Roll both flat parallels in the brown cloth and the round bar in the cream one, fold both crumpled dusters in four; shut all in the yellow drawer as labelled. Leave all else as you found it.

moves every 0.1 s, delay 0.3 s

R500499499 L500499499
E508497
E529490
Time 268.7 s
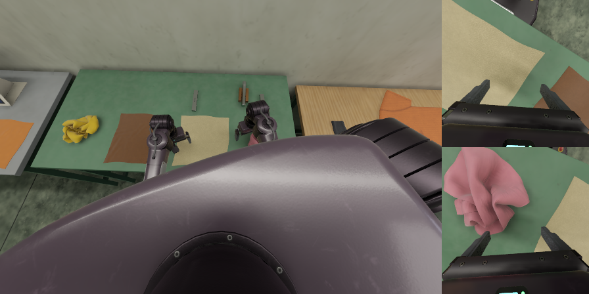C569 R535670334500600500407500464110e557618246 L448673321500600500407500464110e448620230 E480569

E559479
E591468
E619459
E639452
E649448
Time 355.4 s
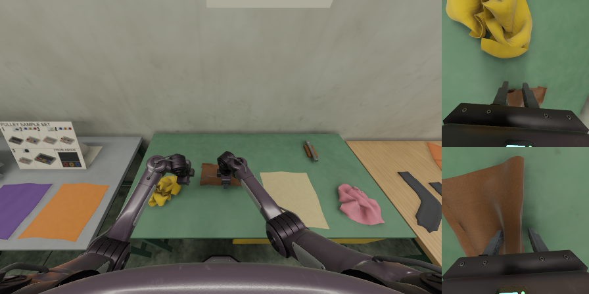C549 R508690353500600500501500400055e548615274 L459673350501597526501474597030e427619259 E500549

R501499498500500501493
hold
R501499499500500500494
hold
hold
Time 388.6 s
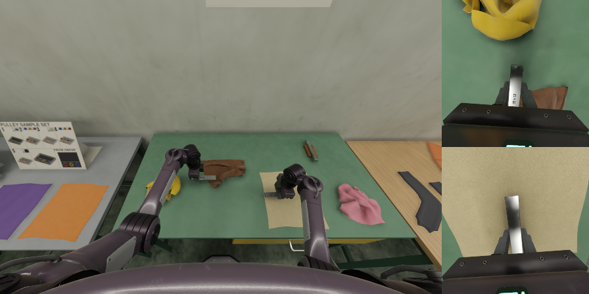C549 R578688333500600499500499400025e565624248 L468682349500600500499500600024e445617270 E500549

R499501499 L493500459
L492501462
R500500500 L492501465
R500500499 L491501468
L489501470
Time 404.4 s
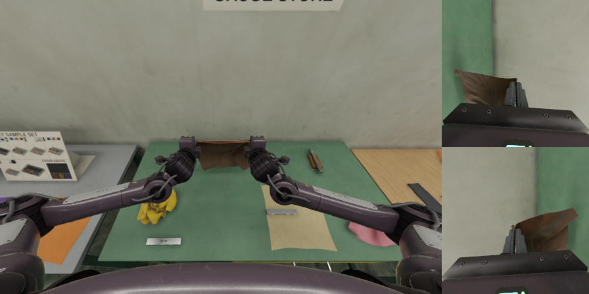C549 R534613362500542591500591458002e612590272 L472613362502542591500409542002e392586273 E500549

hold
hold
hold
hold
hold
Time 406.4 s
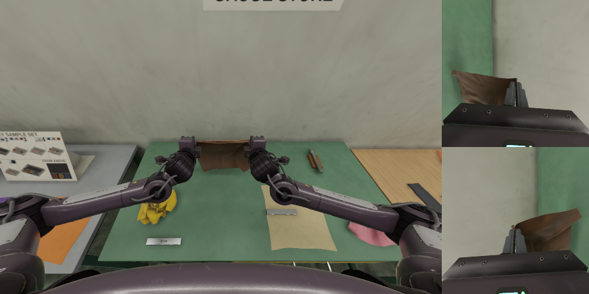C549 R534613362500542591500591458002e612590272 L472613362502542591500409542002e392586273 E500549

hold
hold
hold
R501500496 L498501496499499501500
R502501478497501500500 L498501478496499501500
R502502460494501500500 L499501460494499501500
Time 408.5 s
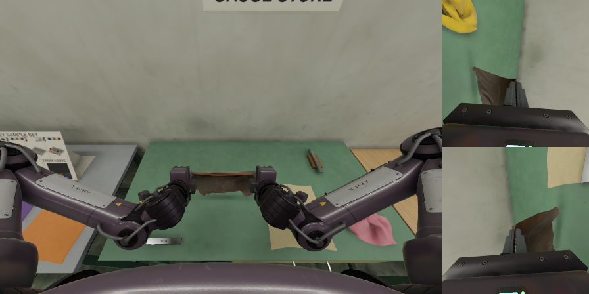C549 R534617324499563577499577437002e603551298 L472617323502563577500423563002e396556292 E500549

R501514501498500499500e511536487 L499514502498500501500e492535485
R501517504498500499500e512544480 L499517504498500501500e491542479
R500518506e510548475 L499518506e494543475
R499517506499500499500e507553469 L500517507499500501500e496545471
R498513505499500500500e503555463 L501513505499500501500e499544470
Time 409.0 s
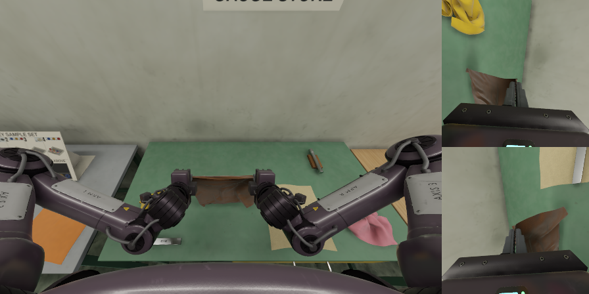C549 R534624324499567574499574433002e607566293 L472624324502567574500426567002e394571287 E500549

R500510505499500499500e500552459 L499510504499500501500e502540468
R498508504500500499500e496550455 L500509504e503539466
R500508504500500500500e492547449 L500509505e506535464
R503510508499501499500e491541444 L500511508499500501500e508535458
R503514512e491531445 L500513511e511534453
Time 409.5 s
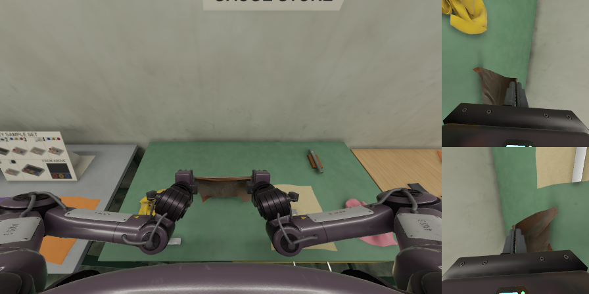C549 R534631328499569572499572431002e609594272 L472631327501569572500428569002e394592270 E500549

R502516513499500499500 L499515513499499500500e514529456
R501518516498500500500 L499518516498499500500
R501522522498500500500 L499523522498500500500
R502526526498500500500 L498526526497500500500
R502527528497500500500 L497528528497500501500
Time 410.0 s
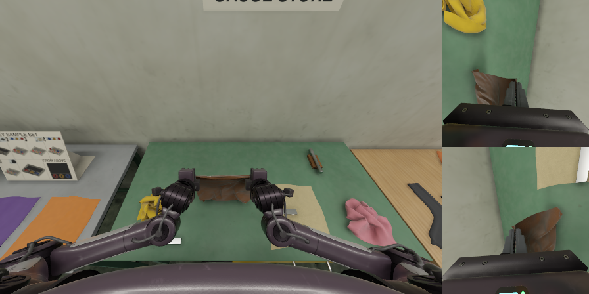C549 R534639335500571570500570429002e602611247 L472639335501571570500430571002e400609249 E500549

R502528528497501500500 L498528529497500501500
R502528528497501500500 L498527528497499500500
R502526527497500500500 L498526527497499500500
R501525525497500500500 L498525526497500500500
R501524524497500500500 L498524524497500500500
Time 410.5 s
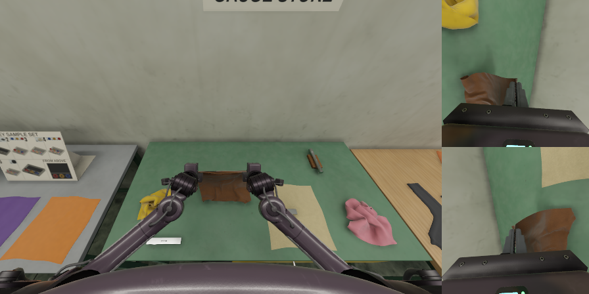C549 R534652349500574567499567426002e585620241 L472652349501574567501433574002e418620242 E500549

R502523523 L498523522e522505514
R502522522498501500500 L498522522498499500500
R502521521497501500500 L498522521497499500500
R501522521497500500500 L498522521
R501522521 L498522521498500500500
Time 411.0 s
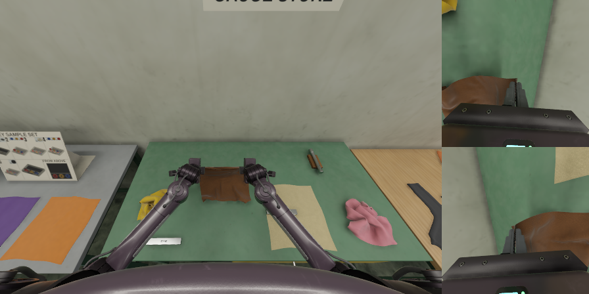C549 R534665363500577564500564423002e574623248 L472665363501577564501436577002e429622249 E500549

R501521521498500500500 L498521521497500500500
R501521520497501500500 L498521520
R502520520497501500500 L499521520498499500500
R502520520 L499520520497499500500
R501520520498500500500 L498520519
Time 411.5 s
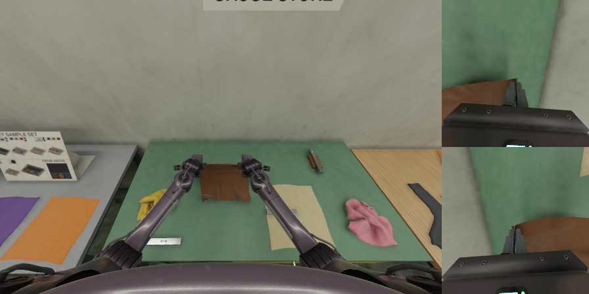C549 R534677377500580560499560420002e567621260 L471677377501580561501439579002e437621260 E500549

R501519519 L498520519498500500500
R501514514498500500500 L499515513498500500500
R501507504 L499507504
hold
R501501495
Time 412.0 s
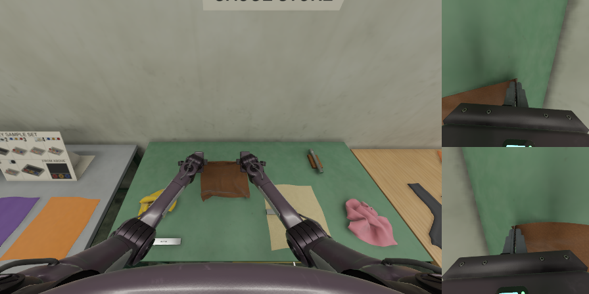C549 R534687388500581558500558419002e560616273 L471687388501581558501442581002e443615273 E500549

hold
hold
hold
hold
hold
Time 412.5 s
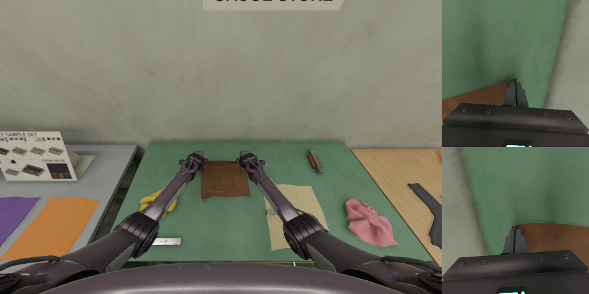C549 R534687389500581558500558419002e560616274 L471687388501581558501442581002e444615274 E500549

hold
R501501496499501500528 L499501496499499500528
hold
hold
hold
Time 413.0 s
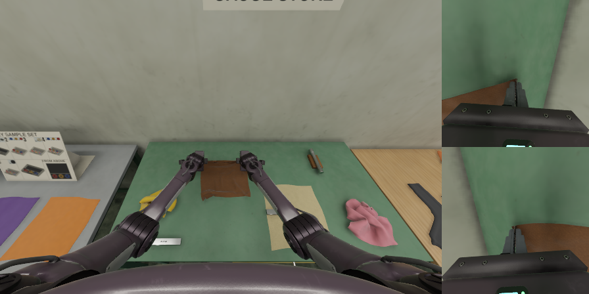C549 R534687389500581558500558419002e560616273 L471687388501581558501442581002e444615273 E500549

hold
hold
hold
L501501497
R499498498 L501499497
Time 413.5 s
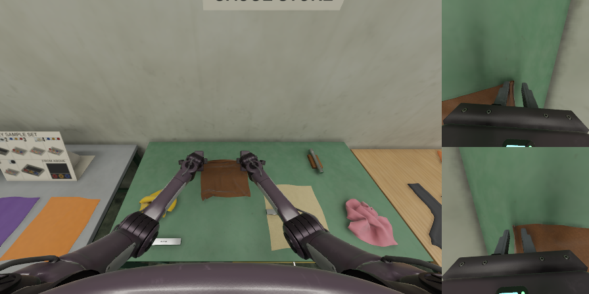C549 R534687389500582558499558418030e560616273 L471687388500582558500442582030e444615273 E500549

R500491497499500500500 L500492497499501500500
R501484497498500500500e499501498 L499484497498501500500
R501481496498500500500e498501499 L499480495497500500500
R502482493497500500503 L499483493497500500500
R505489489496500500500 L499489492497500500500
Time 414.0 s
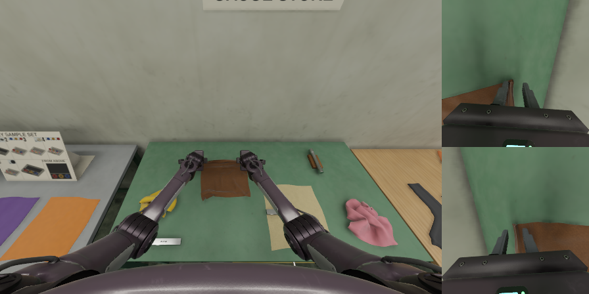C549 R534683388500583556499556417030e561616272 L471683387501583556501444583030e443616272 E500549

R508495484496500500504 L500494489496500500497
R512497477495500500500 L501496484495500500500
R517498470494500500500 L500497479494500500500
R520499463493500500500 L500496476493500500500
R522499459492500500504 L500497473492500500500
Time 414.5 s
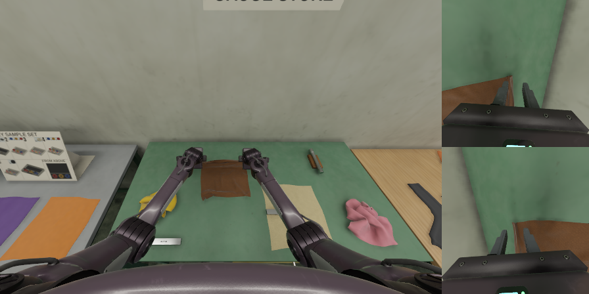C549 R539679379500587549499549413034e563619266 L471678381501587549501451587030e441617269 E500549

R524499456492500500500 L500498471492499500500
R525499453492500500500 L501499470491500500500
R526500452491500500500 L501499469491500500500
R526500453491500500505 L500498469491500501497
R525500454491500501500 L500499470491500501500
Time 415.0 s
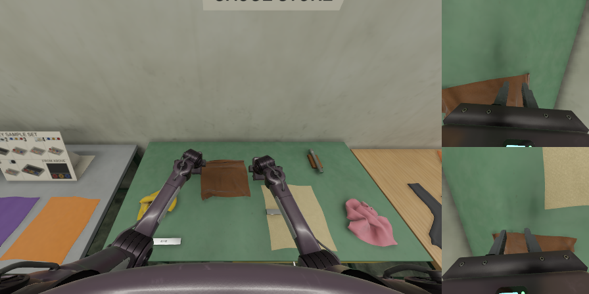C549 R552678356501594535500535406038e567624249 L471677366501594535501465594027e441621262 E500549

R523500456491500500500 L500499472491500500500
R521501460491500500500 L500500473492500500500
R519502464491500500500 L500501476492500500500
R517504468492500500500 L501502478492500500500
R515506471492500500500 L502503479492500500500
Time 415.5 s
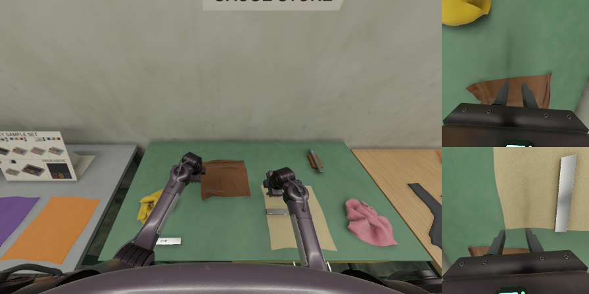C549 R566678333500598520499520402043e561625233 L471677351500598520501480598024e444623254 E500549

R515509472492500500500 L501506480492500500500
R514512473492499500500 L502508481493500500500
R514514474492499500500 L502509481493500500500
R511512479494500500500 L501508484493500500500
R505506489497500500500
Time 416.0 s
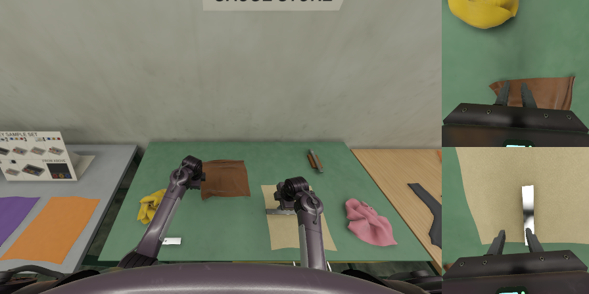C549 R575683317500600505500505400043e555625228 L472680340500600505501495600024e448624250 E500549

L500500498
hold
hold
hold
R500499499
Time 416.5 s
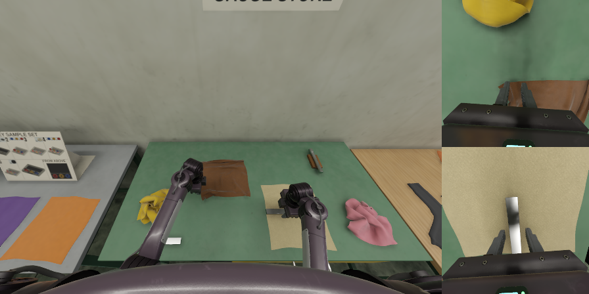C549 R577686313500600500501500400043e555624227 L473682337500600500501500600024e449624250 E500549

R500499500
hold
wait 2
R501505500
R502510500
R502509500
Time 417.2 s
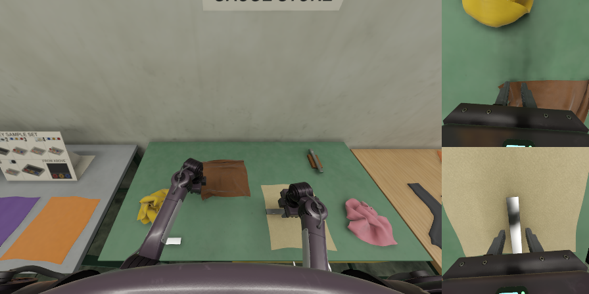C549 R577686314500600500501500400043e555624228 L473682337500600500501500600024e449624250 E500549

R501506499
hold
R500500499
R500499499500500500460
R499499499500500500460
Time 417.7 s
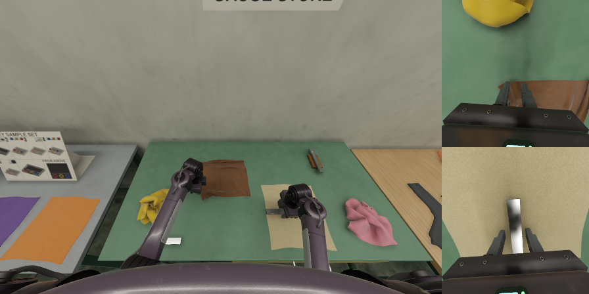C549 R578690314500600500500500400043e557625228 L473682337500600500501500600024e449624250 E500549

R499499499500500500460
hold
R500499499500500500472
hold
hold
hold
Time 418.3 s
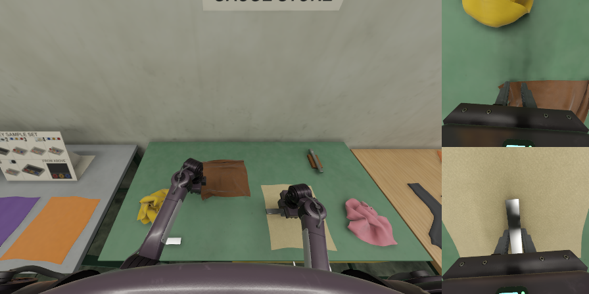C549 R578690314500600500500500400025e557625228 L473682337500600500501500600024e449624250 E500549

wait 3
R497493501
R494487503
R492485504
R490487505
R485491507 L498499497
R481495509 L497499497
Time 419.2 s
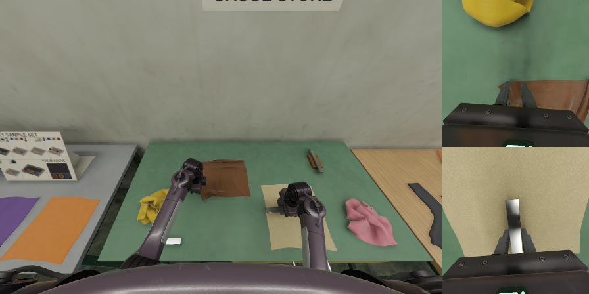C549 R575686315500600500500500400025e556625229 L473682337500600500501500600024e449624250 E500549

R477497511 L495499496
R471497514 L492499494
R466497516 L490499493
R462497518 L490499493
R459497519 L490499492
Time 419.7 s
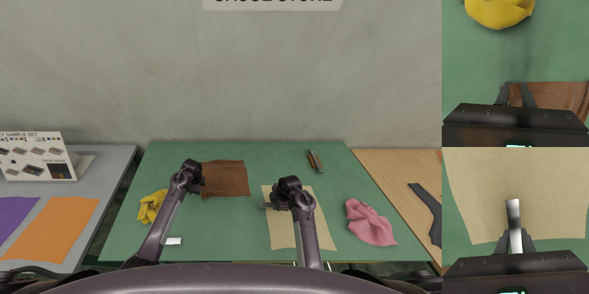C549 R564684321500600500500500400025e557625232 L471682336500600500501500600024e448624248 E500549

R458497520 L489498492
R457497520 L489498492
R457497519 L490499492
R458497519 L490498493
R459497518 L492498494
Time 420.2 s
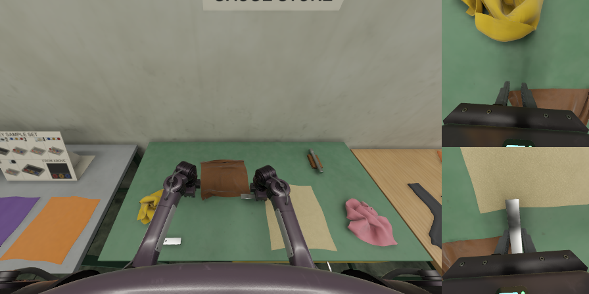C549 R542684332500600500500500400025e557625244 L465681332500600500501500600024e448625243 E500549

R462497517 L495499495
R465498515 L497499497
R467500514 L498499498
R468502513
R473504511501501500500
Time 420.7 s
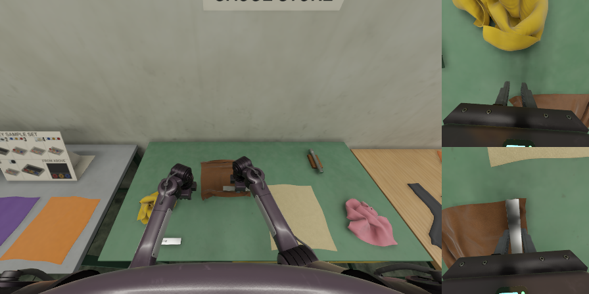C549 R519684343500600500500500400025e552622258 L462681329500600500501500600024e448625240 E500549

R480506508
R489507504
R497507501
R501506499500500501500
R501504499500500501520
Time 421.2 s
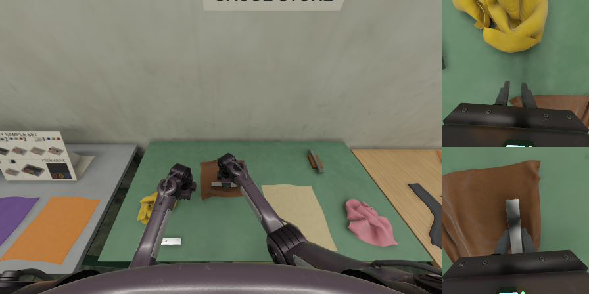C549 R507687348501600500499500400025e548618267 L462681329500600500501500600024e448625240 E500549

R501502499
hold
hold
hold
hold
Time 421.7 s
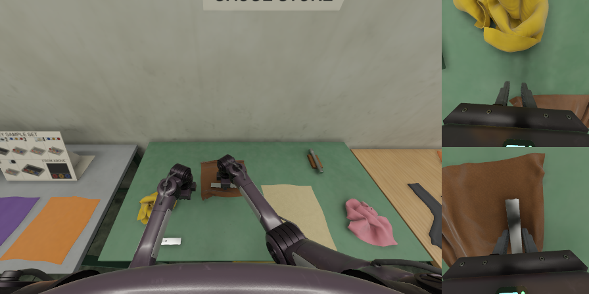C549 R507690348500600500499500400045e547618268 L462681329500600500501500600024e448625240 E500549

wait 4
L501500499
R501499499
hold
hold
hold
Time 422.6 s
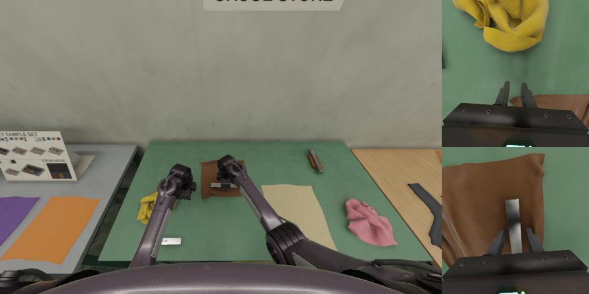C549 R508690348500600500499500400045e547618268 L462681329500600500501500600024e448625240 E500549

R502490498
R503481497
R504482496 L501499499
R506488494500500500495
R511493493 L505499501
R516498491500500500490 L511500502
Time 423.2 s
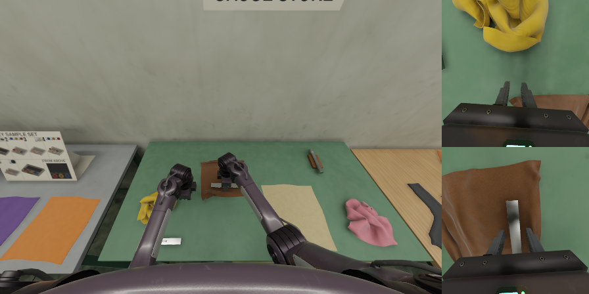C549 R509684347500600500499500400045e548619266 L462681329500600500501500600024e448625240 E500549

R522500489 L518501504
R527500486500500500495 L523502506
R529500485 L526502507
R528501485500500500494 L526502507
R524501486 L522503505
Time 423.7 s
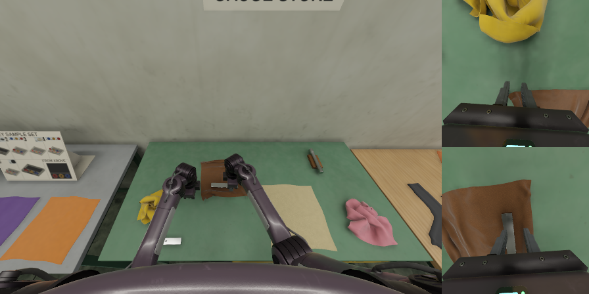C549 R520683341500600501499501400030e552622258 L470682332500600500501500600024e448625244 E500549

R518501488 L517503503
R511502491 L512504501
R506504493 L507505499
R504506495 L504506497
R503506496 L502505497
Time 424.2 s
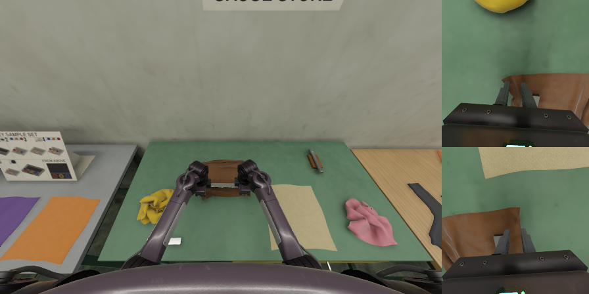C549 R530684336499600501499501400024e555624250 L480684335500600500501500600024e450624249 E500549

R502504497 L501504497
R500501498
hold
hold
hold
